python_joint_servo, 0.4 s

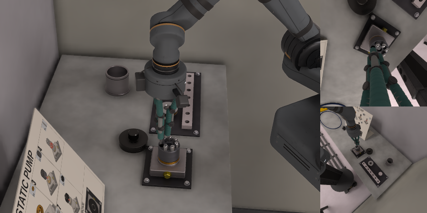R joints -14 -62 30 105 -13 52 21, 304 392 983, 0 1 -100, 64 -77 -1, 10. Torso joints 811. Camera -591 926 1880, 68 -40 -62, -49 -87 3
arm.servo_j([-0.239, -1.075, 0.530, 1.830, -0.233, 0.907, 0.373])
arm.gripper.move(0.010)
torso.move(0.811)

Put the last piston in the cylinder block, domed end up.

arm.servo_j([-0.229, -1.085, 0.568, 1.843, -0.213, 0.844, 0.388])
arm.gripper.move(0.006)
